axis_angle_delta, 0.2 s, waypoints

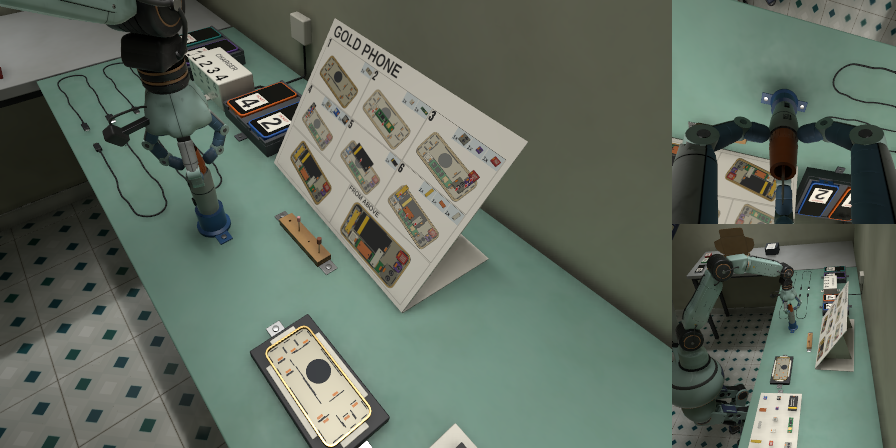R 530 2 133, 0 -1 -100, 80 60 -1, 34, tips 0 -25 132, 21 12 132, -22 12 133. Base. Camera 123 -350 561, 64 19 -75, 29 -96 1

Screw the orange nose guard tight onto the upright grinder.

position: 0.0 0.0 0.0; rotation: 0.00 0.00 1.00 29.4; gripper: 3.3; thumb: 0.0 0.1 0.0; index: 0.0 0.0 0.0; middle: 0.0 0.0 0.0
base: 0.0 0.0 0.0
